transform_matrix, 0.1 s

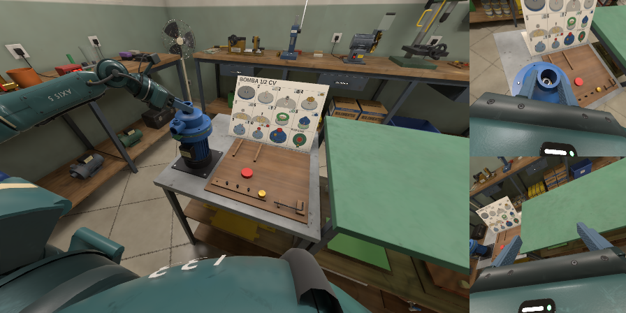R 214 -502 483, 86 4 -50, -4 -99 -14, 110. L 530 363 257, 66 -43 -62, -54 -84 0, 40. Base. Head 20 42. Camera 108 29 495, 69 26 -68, 35 -94 0
right matrix: 0.503 -0.035 0.863 0.214 -0.141 -0.989 0.042 -0.502 0.852 -0.143 -0.503 0.483; gripper: 0.110
left matrix: 0.517 -0.542 0.663 0.530 -0.333 -0.840 -0.427 0.363 0.788 0.000 -0.615 0.257; gripper: 0.040
base: 0.000 0.000 0.000
head: 0.355 0.741

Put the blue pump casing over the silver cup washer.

right matrix: 0.504 -0.035 0.863 0.214 -0.141 -0.989 0.042 -0.502 0.852 -0.143 -0.503 0.483
left gripper: 0.054
head: 0.353 0.741
